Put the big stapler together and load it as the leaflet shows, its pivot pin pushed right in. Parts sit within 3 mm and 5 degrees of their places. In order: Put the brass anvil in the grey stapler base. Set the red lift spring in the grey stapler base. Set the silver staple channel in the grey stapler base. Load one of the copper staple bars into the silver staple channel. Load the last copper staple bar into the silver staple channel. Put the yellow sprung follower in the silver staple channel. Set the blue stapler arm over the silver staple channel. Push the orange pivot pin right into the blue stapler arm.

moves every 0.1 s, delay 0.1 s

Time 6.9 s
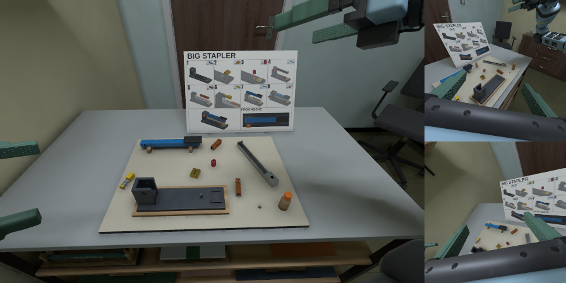C539 R537511339438537569579525557110e621550299 L444546289578528555554511417110e381588212 E481540

hold
B501498498
B504492494
B507484488
B510477483
B512472479
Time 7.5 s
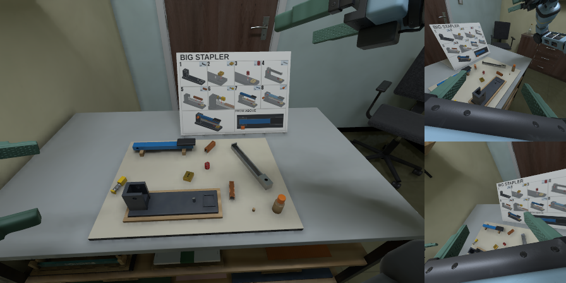C539 R537511339438538569579525557110e621550299 L444546289579528555554511417110e381588212 E481540

B513469476
B513468475
B513469476
B512472479
B510477483
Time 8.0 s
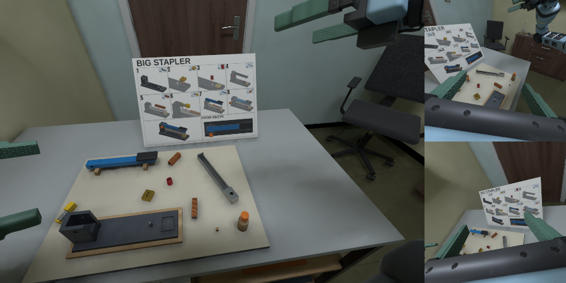C540 R537511339438537569578525557110e620550299 L444546289578528555554511417110e381588212 E481540

B507484487
B503492493
hold
hold
hold
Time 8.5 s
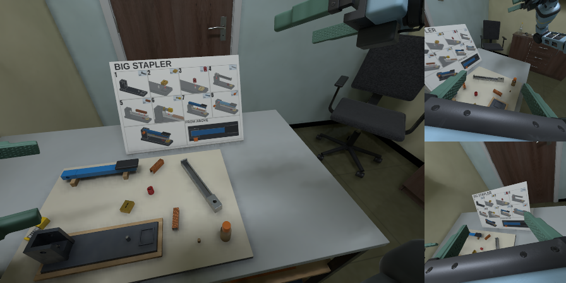C539 R537511339438537569578525557110e621550299 L444546289579528555554511417110e381588212 E481540

hold
hold
hold
hold
E508503
E532510
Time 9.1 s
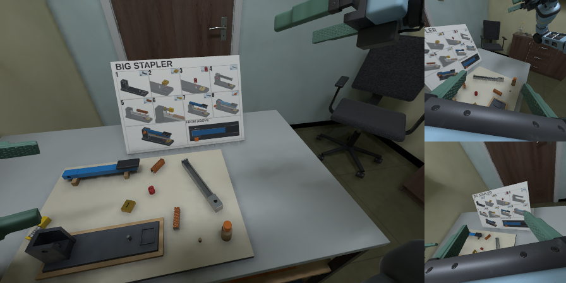C540 R538511338439537570579525556110e621550298 L445546289579528555554511417110e381588213 E481540

E565520
E594529
E607534
E601532
E576524
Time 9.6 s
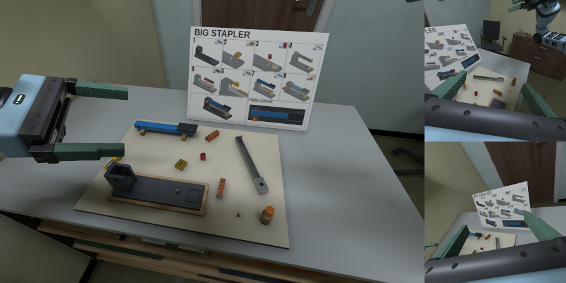C548 R582508314475537589595525516110e639547241 L477543310595528515512511401110e386585270 E507549

hold
hold
hold
hold
hold
hold
